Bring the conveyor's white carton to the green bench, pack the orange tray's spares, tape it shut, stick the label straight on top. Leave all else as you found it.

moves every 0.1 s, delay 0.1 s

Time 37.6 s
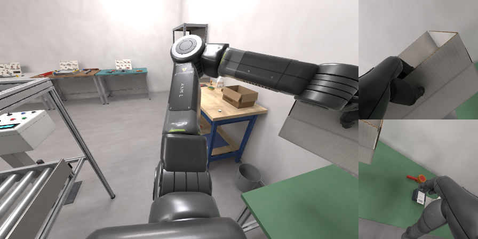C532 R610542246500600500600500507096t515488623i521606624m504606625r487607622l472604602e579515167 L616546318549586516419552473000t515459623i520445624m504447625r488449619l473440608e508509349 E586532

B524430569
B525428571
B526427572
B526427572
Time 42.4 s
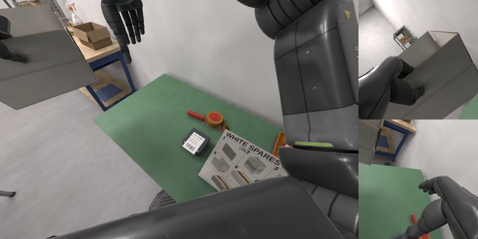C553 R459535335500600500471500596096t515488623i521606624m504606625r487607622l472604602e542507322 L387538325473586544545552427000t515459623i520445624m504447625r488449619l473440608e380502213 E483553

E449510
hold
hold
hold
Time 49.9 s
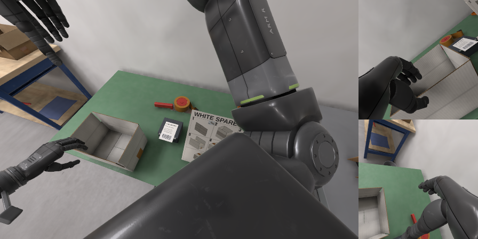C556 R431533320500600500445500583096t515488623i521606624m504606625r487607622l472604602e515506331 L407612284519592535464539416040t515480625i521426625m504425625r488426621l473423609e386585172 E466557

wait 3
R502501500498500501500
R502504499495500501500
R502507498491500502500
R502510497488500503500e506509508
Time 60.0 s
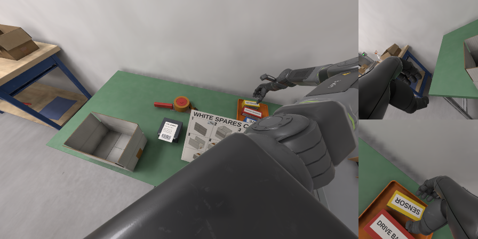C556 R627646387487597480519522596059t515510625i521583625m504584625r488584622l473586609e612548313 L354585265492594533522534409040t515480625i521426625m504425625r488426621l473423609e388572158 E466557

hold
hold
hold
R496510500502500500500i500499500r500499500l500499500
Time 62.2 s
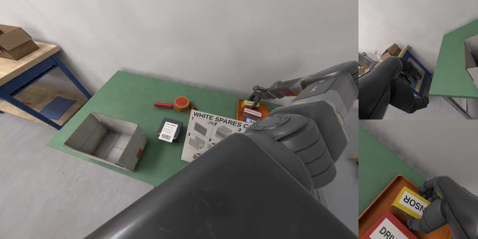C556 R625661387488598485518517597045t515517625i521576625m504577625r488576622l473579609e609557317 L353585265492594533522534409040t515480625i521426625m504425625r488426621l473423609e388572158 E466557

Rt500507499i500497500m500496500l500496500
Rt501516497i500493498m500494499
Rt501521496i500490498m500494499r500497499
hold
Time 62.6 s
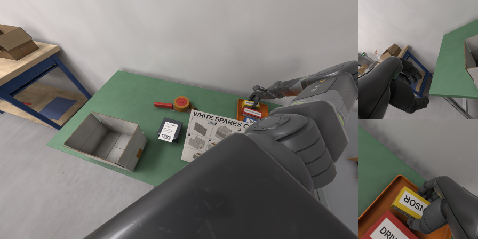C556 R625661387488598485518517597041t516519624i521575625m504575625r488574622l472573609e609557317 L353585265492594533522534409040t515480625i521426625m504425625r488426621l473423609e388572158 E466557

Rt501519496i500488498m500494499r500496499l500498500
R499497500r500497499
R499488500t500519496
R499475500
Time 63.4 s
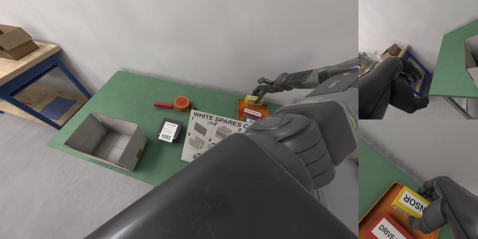C556 R625646387488598485518517597040t516519624i521574625m504574625r487573621l472571609e612548313 L353585265492594533522534409040t515480625i521426625m504425625r488426621l473423609e388572158 E466557

R496439496
R493441492500498501500
R490454485502493504500
R488469480505487507500
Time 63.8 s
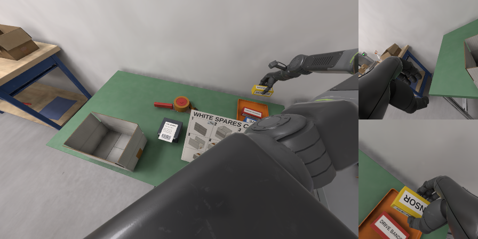C556 R624623385488598486516516597040t516519624i521574625m504574625r487573621l472571609e615532304 L353585265492594533522534409040t515480625i521426625m504425625r488426621l473423609e388572158 E466557

R486483475506484510500
R484488472506482510500
R482492470506482510500
R481493469506482510500e514524459
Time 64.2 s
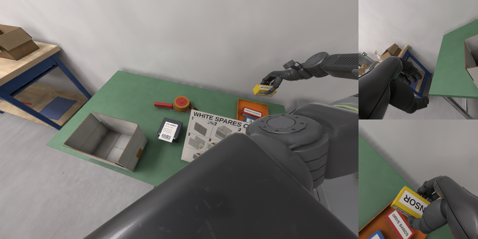C556 R618616375479597490493509599040t516519624i521574625m504574625r487573621l472571609e620530291 L353585265492594533522534409040t515480625i521426625m504425625r488426621l473423609e388572159 E466557

R480493469506483511500e512528460
R480493469506483511500e509530462
R480493470506482510500e506531468
R480494472506482510500e503527472
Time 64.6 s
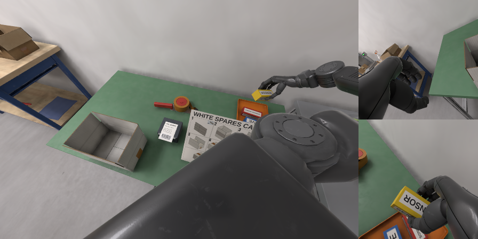C556 R610613363468594492470497595040t516519624i521574625m504574625r487573621l472571609e624539275 L353585265492594533522534409040t515480625i521426625m504425625r488426621l473423609e388572159 E466557

R479494475506482510500e502526481
R476495478506482510500e501528484
R470494482505482509500e499525488
R463496485504482507500e499518494
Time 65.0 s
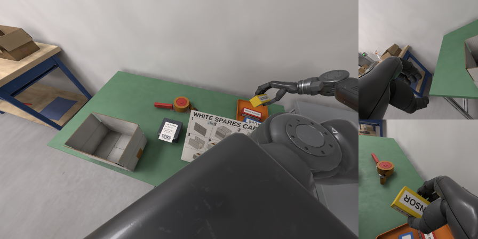C556 R601612353458590491449484584040t516519624i521574625m504574625r487573621l472571609e625551266 L353586265492594533522534409040t515480625i521426625m504425625r488426621l473423609e388572159 E466557

R452494491503482505500t499519496i499489498
R444496497502483503500
R438497505502484501500
R438497510502485501500
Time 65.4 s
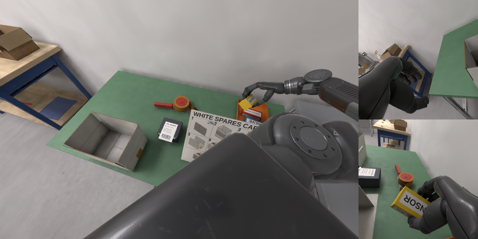C556 R582610349455588485432477569040t515519624i520574625m504574625r487573621l472571609e625555268 L353585265492594533522534409040t515480625i521426625m504425625r488426621l473423609e388572159 E466557

R437498512502485501500
R438498512502485501500
R438498512502485501500
R438497512502484502500
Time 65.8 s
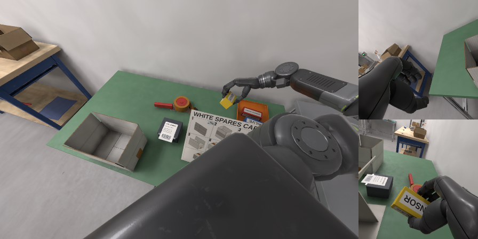C556 R558609353458588478419475553040t515519624i520574625m504574625r487573621l472571609e624555281 L353585265492594533522534409040t515480625i521426625m504425625r488426621l473423609e388572159 E466557

R439498512503485502500
R438498512503485501500
R438498512503485501500
R437497511502485501500
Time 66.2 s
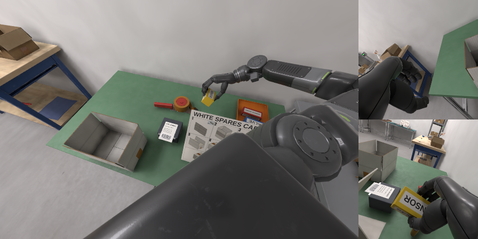C556 R532609358463588472409472531040t515519624i520574625m504574625r487573621l472571609e616553307 L353585265492594533522534409040t515480625i521426625m504425625r488426621l473423609e388572158 E466557

R438498508502485501500
R437499503502485501500
R438498496503489499500
R438498489503495496500
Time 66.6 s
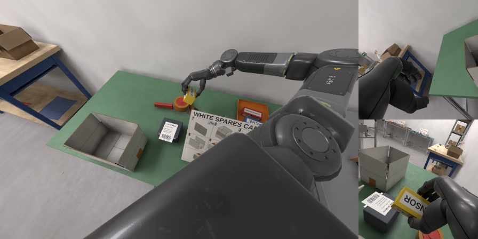C556 R508608359468589467405471513040t515519624i520574625m504574625r487573621l472571609e601550327 L353585265492594533522534409040t515480625i521426625m504425625r488426621l473423609e388572158 E466557

R440497480504500493500
R442496475504503492500e468485524
R444496471504504491500e464476524
R446496469504504491500e455474525
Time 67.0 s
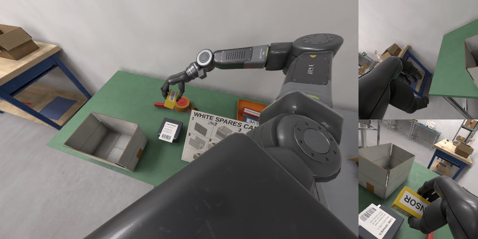C556 R488608352477593471403479512040t515519624i520574625m504574625r487573621l472571609e592548335 L353586265492594533522534409040t515480625i521426625m504425625r488426621l473423609e388572158 E466557

R446498468504503491500e449475524
R445497468504503492500e443476522
R446497469503504492500e437477518
R445497468503504492500e430475513
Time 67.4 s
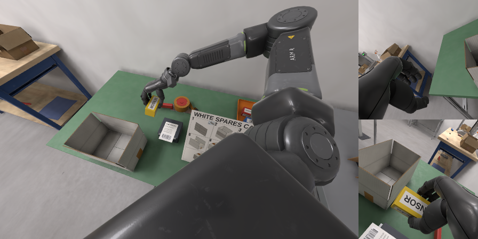C556 R467608340487596477402491515040t515519624i520574625m504574625r487573621l472571609e573537344 L354586265492594533522534409040t515480625i521426625m504425625r488426621l473423609e389572158 E466557

R446497469503504491500
R446497469503504491500
R446497469503504492500
R446497469504504492500e425486487
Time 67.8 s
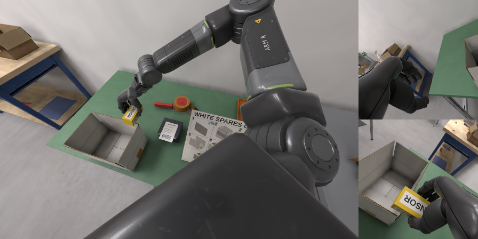C556 R446607327499598481402503520040t515519624i520574625m504574625r487573621l472571609e545528347 L354585265492594533522534409040t515480625i521426625m504425625r488426621l473423609e389572158 E466557

R447498469504503492500e426489481
R448497470504503492500e432498479
R455498473503503493500e445509482
R465498479502503494500r501497500l499500500
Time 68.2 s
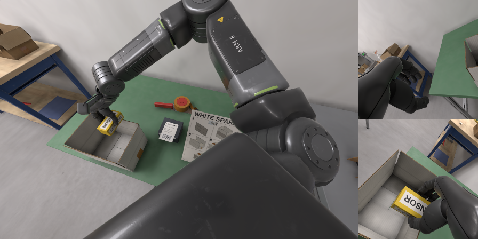C556 R426607316510599486404513524040t515519624i520574625m504574625r487573621l472571609e517524341 L354586265492594533522534409040t515480625i521426625m504425625r488426622l473423609e389572158 E466557

R481498488
R494498495
hold
hold
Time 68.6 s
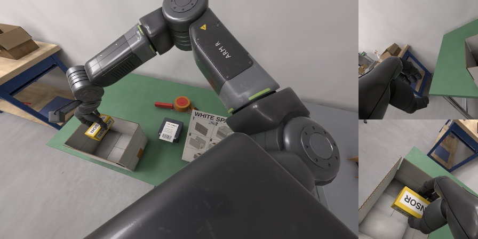C556 R419606311514598487405517527040t515519624i520574625m504574625r488573622l471572609e506527337 L354586265492594533522534409040t515480625i521426625m504425625r488426621l473423609e389572159 E466557

hold
hold
hold
R502498500
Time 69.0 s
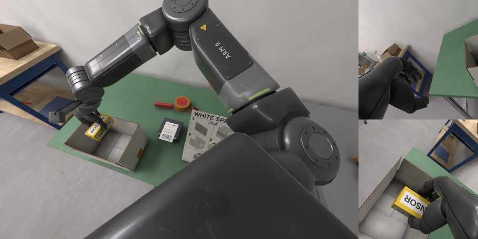C556 R419606311513598487405516527040t515519624i520574625m504574625r488573622l471572609e505527337 L354586265492594533522534409040t515480625i521426625m504425625r488426621l473423609e389572158 E466557

R503498500
hold
R502499500
hold
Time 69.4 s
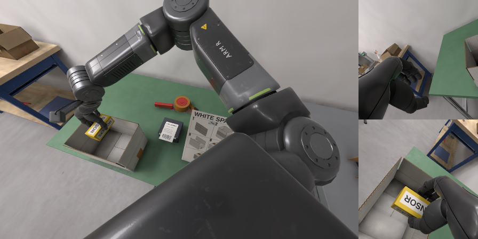C556 R419606311513598487405516527040t515519624i520574625m504574625r488573622l471572609e506527337 L354586265492594533522534409040t515480625i521426625m504425625r488426622l473423609e389572158 E466557

hold
R500511500500499500500
R499524500500498500500
R499537500
R499542500t501519496l501500500e492534503
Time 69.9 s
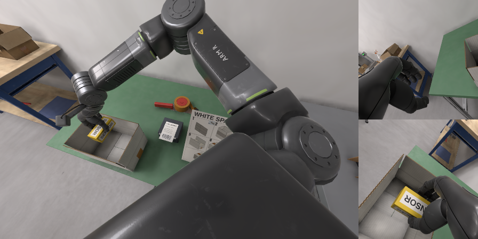C556 R418612311514598487405517525040t515519624i520574625m504574625r488573622l471572609e505530337 L354586265492594533522534409040t515480625i521426625m504425625r488426621l473423609e389572159 E466557

R500544500e493538503
R501544500e495540503
R501542500e497540501
R502543499
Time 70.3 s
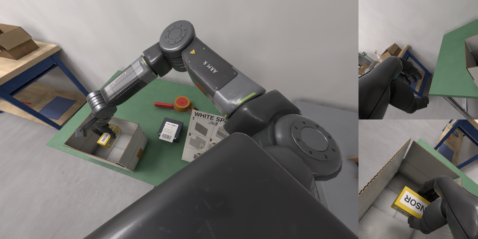C556 R418630312514598487405517525040t515519624i520574625m504574625r488573622l472572609e502543338 L354586265492594533522534409040t515480625i521426625m504425625r488426621l473423609e389572158 E466557

R501543499
R501542500e497535495
R501543500e499540494
R502541500
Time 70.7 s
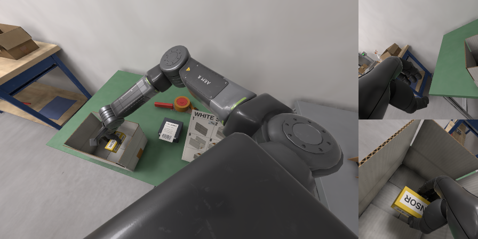C556 R418647311514598487405517525040t515519624i520574625m504574625r488573622l472572609e501558337 L354585265492594533522534409040t515480625i521426625m504425625r488426621l473423609e389572159 E466557

R501532500
R501521500
R501513500
R501509500
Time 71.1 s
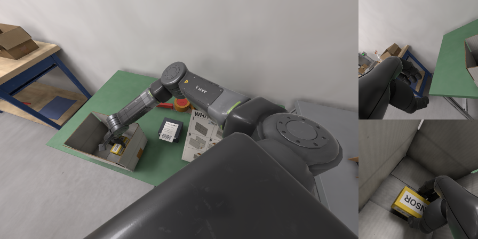C556 R418659311514598487405517525040t515519624i520574625m504574625r488573622l472572609e500570335 L354585265492594533522534409040t515480625i521426625m504425625r488426621l473423609e389572158 E466557

R501505501
R501501500
hold
hold
Rt501514498i500492499m500496499
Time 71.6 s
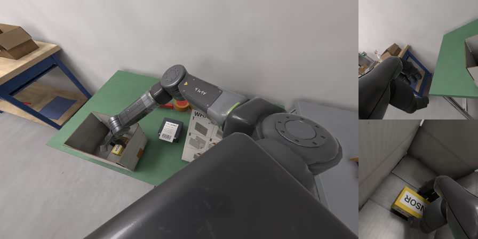C556 R418661311513598487405516525040t515519624i520574625m504574625r488573622l472572609e500571334 L354585265492594533522534409040t515480625i521426625m504425625r488426621l473423609e389572159 E466557

Rt500505500i500497500m500499500r500499500
Rt500499500i500501500m500501500r500501500l500501500
Rt500499500m500502500r500502500l500502500
Rt500499500i500502500m500502500r500503500l500503500
Rt500499500i500503500m500503500r500503500l500503500
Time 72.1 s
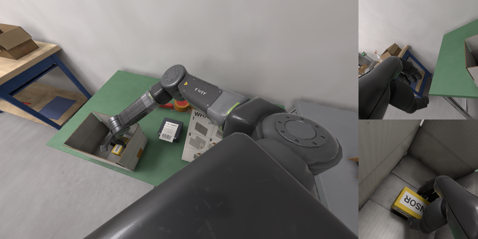C556 R418661311514598487405516525045t515516625i520576625m504576625r488575622l472574609e500571334 L354585265492594533522534409040t515480625i521426625m504425625r488426622l473423609e389572159 E466557

Rt500495500i500506500m500505500r500507500l500507500
Rt500490500i500509500m500509500r500511500l500514500
R501499500t500492500m500508500
hold
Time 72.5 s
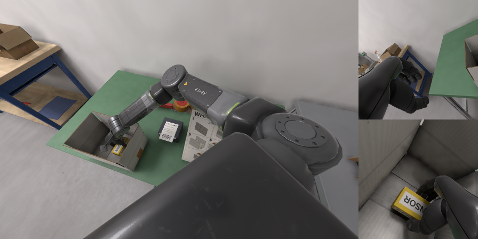C556 R418661311514598487405516525059t515510625i521583625m504583625r488584622l472585610e500571334 L354585265492594533522534409040t515480625i521426625m504425625r488426621l473423609e389572158 E466557

hold
hold
R501498500
R501489500
R501478500
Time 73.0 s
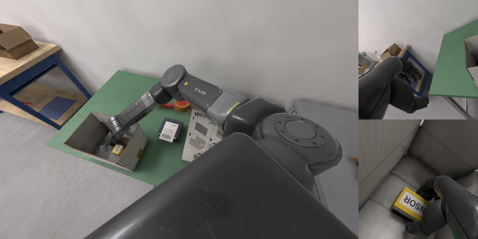C556 R418660311514598487405517525064t515507625i521586625m504586625r488587622l472589609e501570335 L354585265492594533522534409040t515480625i521426625m504425625r488426621l473423609e389572158 E466557

R501463500e503474508
R501453500e504469509
R501444500e505463509
R502441500500499500500e506462508
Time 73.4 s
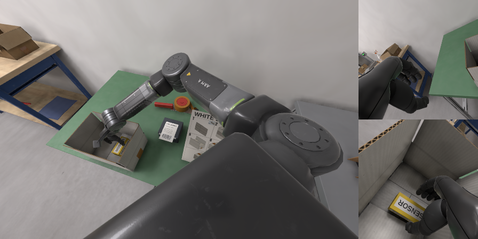C556 R418644312513598487405516525064t515507625i521586625m504586625r488587622l472589609e503560338 L354586265492594533522534409040t515480625i521426625m504425625r488426622l473423609e389572158 E466557

R501438500e505462506
R503439502e508463506
R509442507500501500500e515467507
R518448515500502501500e525469510
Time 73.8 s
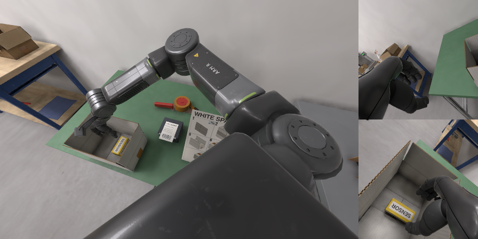C556 R419620312513598488404516525064t515507625i521586625m504586625r488587622l472589609e507544341 L354585265492594533522534409040t515480625i521426625m504425625r488426621l473423609e389572159 E466557

R530465526499504502500e536479514
R540483536499505503500e548489517
R545495541499506504500e555499517
R546501541500506504500e554503513
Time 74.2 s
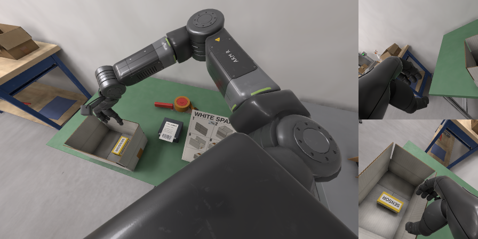C556 R432611325508599486406512531064t515507625i521586625m504586625r488587622l472589609e525539347 L354586265492594533522534409040t515480625i521426625m504425625r488426621l473423609e389572158 E466557

R546504540500506504500e554504509
R546505541500506504500
R545504541500506504500
R546505541500506504500
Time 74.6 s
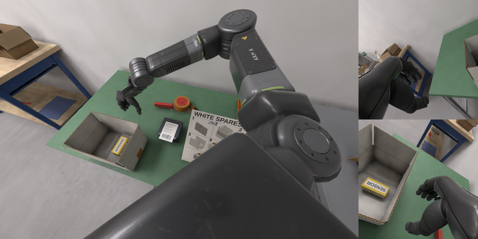C556 R449612340501599486408506538064t515507625i521586625m504586625r488587622l472589609e546541350 L354585265492594533522534409040t515480625i521426625m504425625r488426621l473423609e389572158 E466557

R547504541500506504500e551506495
R549504539500507504500e552504491
R551503533500508504500e553504487 Le500499500
R555505526500511505500e556509483
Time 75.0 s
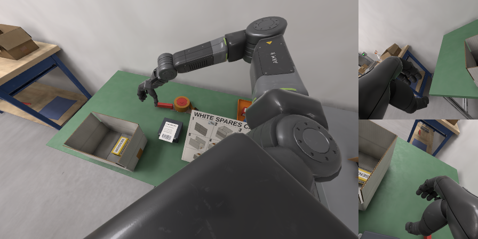C556 R465614354495599486411502546064t515507625i521586625m504586625r488587622l472589609e562543348 L354585265492594533522534409040t515480625i521426625m504425625r488426621l473423609e389571158 E466557

R559502517499514507500
R561503508499517508500
R562503502499518508500
R562502499499518508500
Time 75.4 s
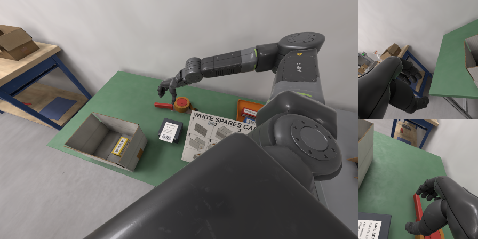C556 R490617360481597488424493565064t515507625i521586625m504586625r488587622l472589609e591549335 L353587265492594533522534409040t515480625i521426625m504425625r488426621l473423609e389572158 E466557

R562502498499518508500
R562503497499519508500e552509443
R561503497499519508500e545508438
R561503497499518508500
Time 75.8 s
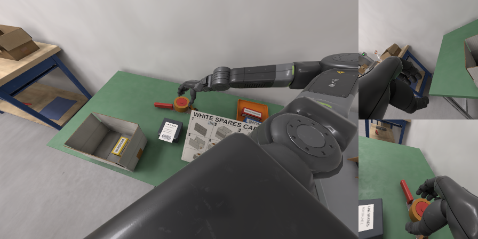C556 R510617359469595493441487580064t515507625i521586625m504586625r488587622l472589609e608551320 L353586265492594533522534409040t515480625i521426625m504425625r488426621l473423609e388572158 E466557

R561501498499518509500
R561503498499518508500
R562503498499519508500
R561503497498518508500e514497441
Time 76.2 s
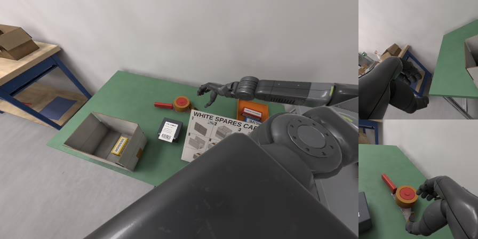C556 R537617358456590502468482593064t515507625i521586625m504586625r488587622l472589609e623552289 L353585265492594533522534409040t515480625i521426625m504425625r488426621l473423609e388572159 E466557

R560501496496517504500e509487450 Le500500500
R559500495494516500500e504476462
R558497494492515495500e500462474
R558496493490515492500
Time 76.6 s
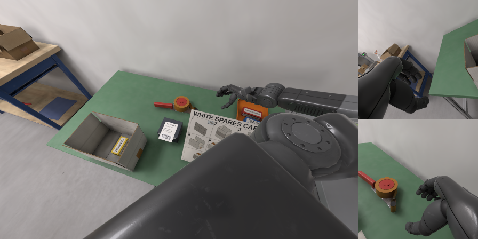C556 R561618356456589506490488599064t515507625i521586625m504586625r488587622l472589609e625544272 L353585265492594533522534409040t515480625i521426625m504425625r488426621l473423609e388572159 E466557

R556495492489514491500
R557495491488514491500
R557495491488514491500e491463491
R558494491488514490500e492472490
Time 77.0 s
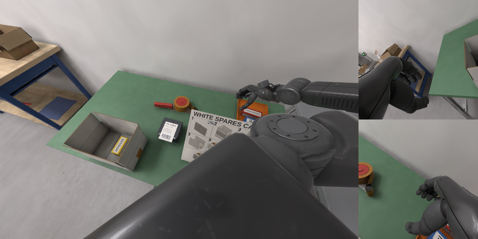C556 R581616353466594501506501600064t515507625i521586625m504586625r488587622l472589609e623531269 L353585265492594533522534409040t515480625i521426625m504425625r488426621l473423609e388572159 E466557

R557494492489513490500e493479492
R557496492489513490500
R554502492488514490500
R548509493489514491500
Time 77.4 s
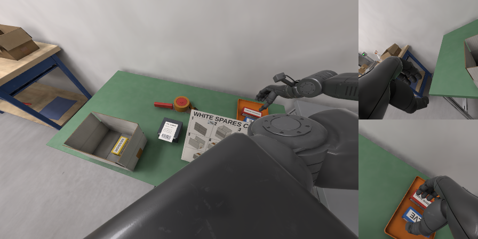C556 R604615349477597491525514596064t515507625i521586625m504586625r488587622l472589609e620522266 L353585265492594533522534409040t515480625i521426625m504425625r488426621l473423609e388572159 E466557

R536526495492510493500
R525542497
R513554499498501499500
R505556500e508532523
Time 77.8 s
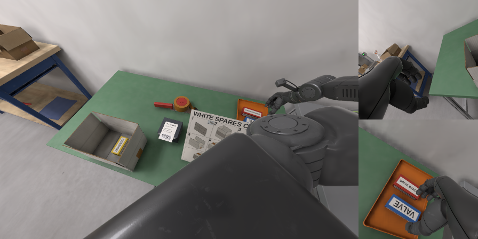C556 R617626347483597485537521591064t515507625i521586625m504586625r488587622l472589609e620522272 L353585265492594533522534409040t515480625i521426625m504425625r488426621l473423609e388572159 E466557

R500550500
R498540501
R499522501
hold
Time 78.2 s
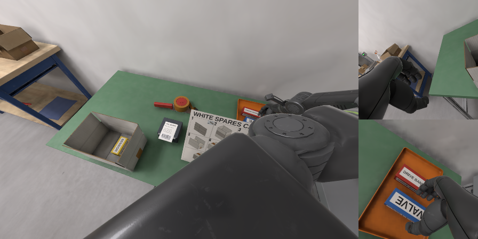C556 R618645346483597484537522590064t515507625i521586625m504586625r488587622l472589609e623533280 L353585265492594533522534409040t515480625i521426625m504425625r488426622l473423609e388572159 E466557

hold
R499499500
hold
hold
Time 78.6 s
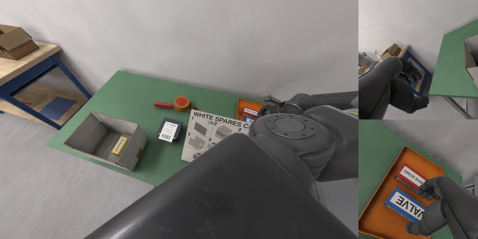C556 R618646346483597484537521590064t515507625i521586625m504586625r488587622l472589609e623535281 L353585265492594533522534409040t515480625i521426625m504425625r488426621l473423609e388572159 E466557

R498513500500503499500
R497527500500505499500
R497530501500505500500
R499523501500502500500
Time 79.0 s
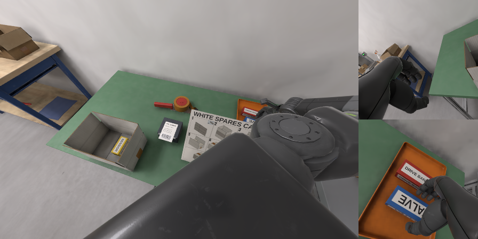C556 R617652346483597485541521589064t515507625i521586625m504586625r488587622l472589609e624540281 L353585265492594533522534409040t515480625i521426625m504425625r488426621l473423609e388572159 E466557

R499519501
R499516501
R499511501
hold
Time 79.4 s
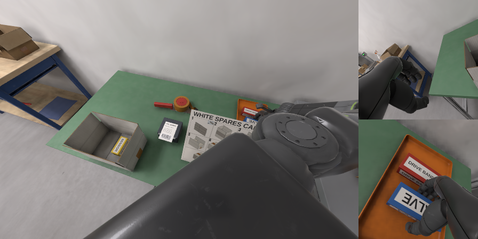C556 R617660346483597485542521588064t515507625i521586625m504586625r488587622l472589609e624546284 L353585265492594533522534409040t515480625i521426625m504425625r488426621l473423609e388572159 E466557

hold
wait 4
R498499500
hold
hold
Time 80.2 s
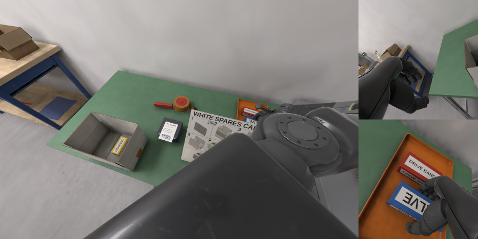C556 R617661346483597485542521588064t515507625i521586625m504586625r488587622l472589609e624547284 L353585265492594533522534409040t515480625i521426625m504425625r488426621l473423609e388572159 E466557

hold
Rt500505500i500495500m500495500r500495500l500496500
hold
R500500501t500505500i500495500m500495500r500495500l500496500
Rt500504500i500501500m501500500r500495500l500496500
Rt500504500m500501500r500495500l500496500
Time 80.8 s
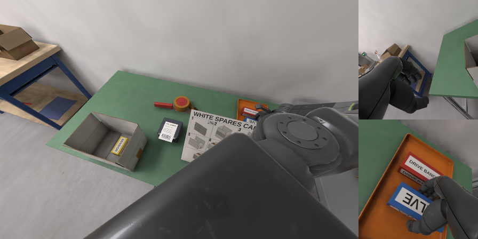C556 R617661346483597485542521588055t515512625i521582625m504582625r488582622l472584609e624547284 L353585265492594533522534409040t515480625i521426625m504425625r488426621l473423609e388572159 E466557

R499499500t500504500r500495500l500496500
Rt500504500m500501500r500500499l500496500
Rt500504500r500501500l500496500
Ri500497500m500498500r500499500l500501500
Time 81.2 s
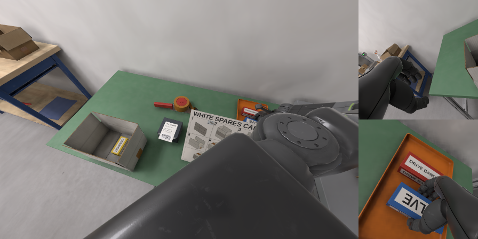C556 R617661346483597485542521588053t515516625i521583625m504583625r488579622l473578610e624547284 L353585265492594533522534409040t515480625i521426625m504425625r488426621l473423609e388572159 E466557

Rt501511498i500493499m500496499
Rt501518496i500490499m500494499r500497499
Rt501519496i500491499
Rt501519496i500489499m500493499r500497499l500498500
